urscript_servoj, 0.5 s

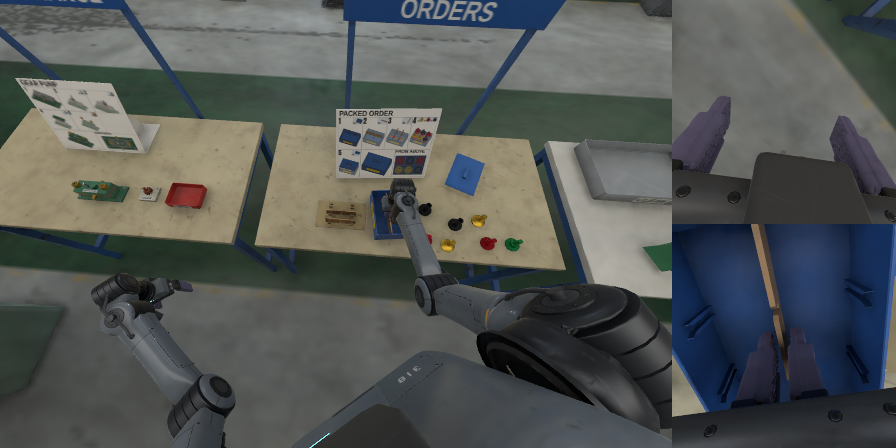R joints 7 2 24 75 9 -82 -5, 428 -425 40, -1 0 -100, 47 88 0, 14. L joints 21 7 21 71 -14 -93 -8, 527 418 135, 0 0 -100, 0 -100 0, 94. Torso joints 638. Base. Camera 208 -28 925, 31 -18 -93, -51 -86 0
servoj([0.1274, 0.0378, 0.4142, 1.3032, 0.1626, -1.4378, -0.0849]) # right
rq_move(217) # right
servoj([0.3631, 0.1301, 0.3590, 1.2328, -0.2361, -1.6187, -0.1449]) # left
rq_move(0) # left
set_torso([0.638])
set_base([0.000, 0.000, 0.0000])

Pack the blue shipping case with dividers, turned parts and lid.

servoj([0.0895, 0.0406, 0.3219, 1.5321, 0.0893, -1.6288, -0.1717]) # right
rq_move(163) # right
set_base([0.000, 0.000, -0.0002])
